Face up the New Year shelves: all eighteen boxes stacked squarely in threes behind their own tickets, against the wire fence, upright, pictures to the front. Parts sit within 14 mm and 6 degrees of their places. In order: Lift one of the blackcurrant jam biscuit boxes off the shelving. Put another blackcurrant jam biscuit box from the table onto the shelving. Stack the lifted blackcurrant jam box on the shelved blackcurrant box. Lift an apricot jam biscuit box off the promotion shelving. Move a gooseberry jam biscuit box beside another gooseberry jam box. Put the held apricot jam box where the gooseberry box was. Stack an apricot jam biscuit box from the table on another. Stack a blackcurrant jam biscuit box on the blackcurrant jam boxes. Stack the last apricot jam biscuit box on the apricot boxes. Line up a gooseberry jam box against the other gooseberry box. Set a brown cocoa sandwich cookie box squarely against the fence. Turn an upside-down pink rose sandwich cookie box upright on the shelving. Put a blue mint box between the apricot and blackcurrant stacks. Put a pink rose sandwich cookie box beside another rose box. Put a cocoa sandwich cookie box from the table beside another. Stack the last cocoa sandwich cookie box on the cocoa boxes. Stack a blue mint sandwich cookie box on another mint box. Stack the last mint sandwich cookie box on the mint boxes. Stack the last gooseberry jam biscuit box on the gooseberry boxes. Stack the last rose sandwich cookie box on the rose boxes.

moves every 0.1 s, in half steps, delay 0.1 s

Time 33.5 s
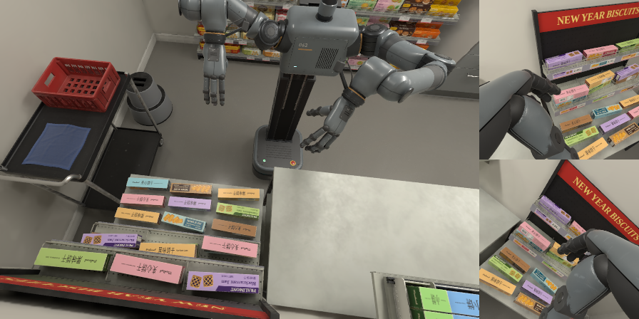C564 R488648390500600500491500400096t517487622i529606623m506607625r482607621e473627496 L555651354441578523520487597096t517513622i529394623m506393625r482393621e665639402

L452440552558490589500e533566499
L463416552575488596500e530574500
L484398543592488601500e525578502
L512386524608490604500e518582503
L544386499622494607500e518588510
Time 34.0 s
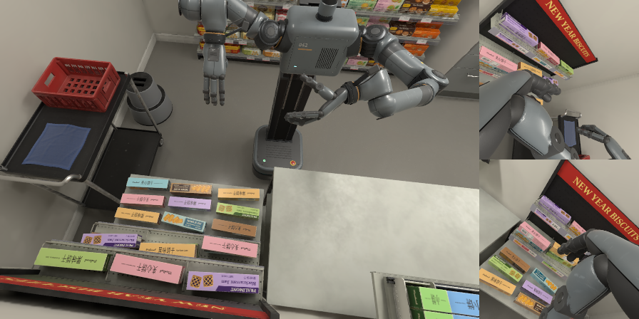C564 R488648390500600500491500400096t517487622i529606623m506607625r482607621e473627497 L545627366408485535538449577096t517513622i529394623m506393625r482393621e673656402

Re498502499 L578402470633496608500e516592513
L606432443642502607500
L626472421644506608500
L638516408644506608500
L637564412642508607500
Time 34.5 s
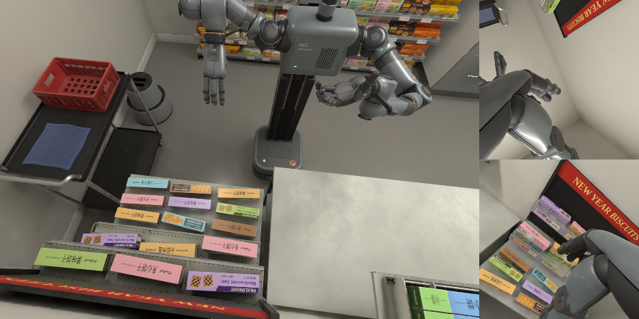C564 R488648390501600500491500400096t517487622i529606623m506607625r482607621e473627496 L572607350467418453592461504096t517513622i529394623m506393625r482393621e677678407

L631604425640508606500
L619634444634504604500e511584552
L607656467627496596500e513576557
L598670489621490590500e513570562
L592674513613482582500e515562567
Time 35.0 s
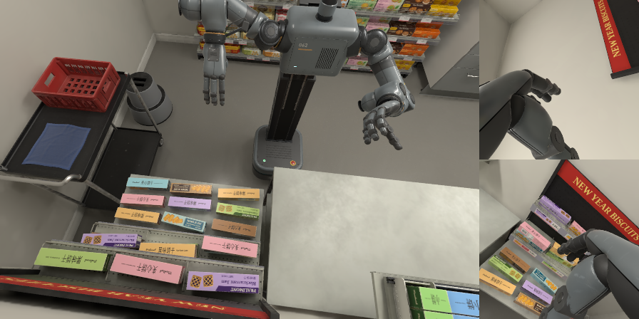C564 R488648390501600500491500400096t517487622i529606623m506607625r482607621e473627496 L606643332504514401585552511096t517513622i529394623m506393625r482393621e682700420

L589670531603474569500e518552570
L590666544594468555500e521542574
L590654555583464539500e522532572
L589642561574464525500e523524568
L584622563563466515500e524514562
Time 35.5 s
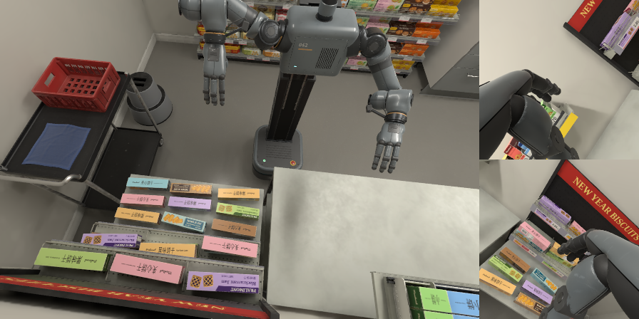C564 R488648390501600500491500400096t517487622i529606623m506607625r482607621e473627496 L630689344497585448541548577096t517513622i529394623m506393625r482393621e687714439

L578604563555468508500e524508558
L570584560546472504500e519504549
L561570556539476501500e517502542
L549556549531480498500e514498534
L537538537525484497500e512496524
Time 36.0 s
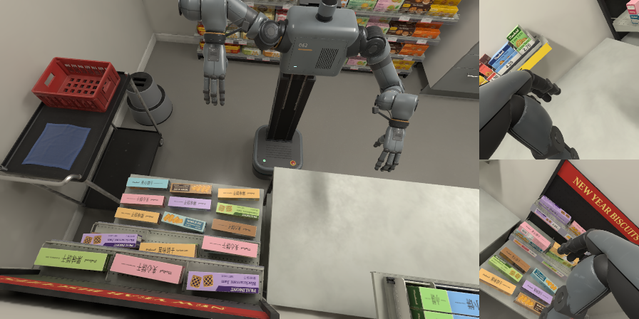C564 R488648390500600500491500400096t517487622i529606623m506607625r482607621e473627496 L649714361499599489517511598096t517513622i529394623m506393625r482393621e693716455

L527526529518488499500
L515516517509494499500
L506506507
hold
hold
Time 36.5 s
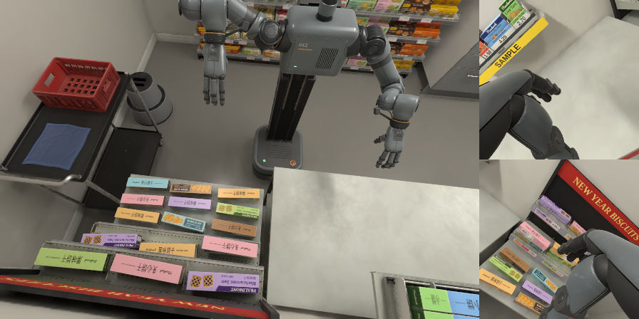C564 R488648390500600500491500400096t517487622i529606623m506607625r482607621e473627496 L654719367500600500510500600096t517513622i529394623m506393625r482393621e694716460

hold
R503500499501500498500
R510502498500502494500
R519506495500504489500
R530510491500506480500
R540512488501508472500e499502493
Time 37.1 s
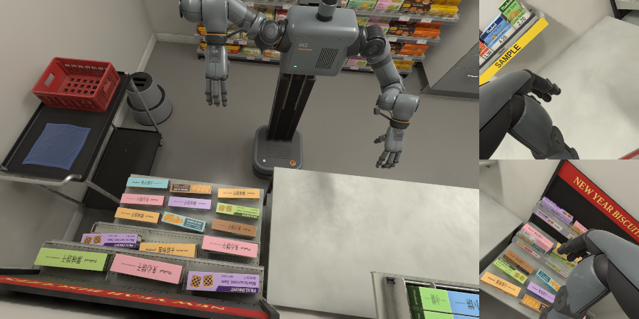C564 R491649389507600500489501401096t517487622i529606623m506607625r482607621e472627496 L654719367500600500510500600096t517513622i529394623m506393625r482393621e694716459

R549512486503510467500e498500490
R556512485504512458500e496502488
R565512484507516451500e495506487
R570512482511520444500e492508484
R573506481514526436500e491510481
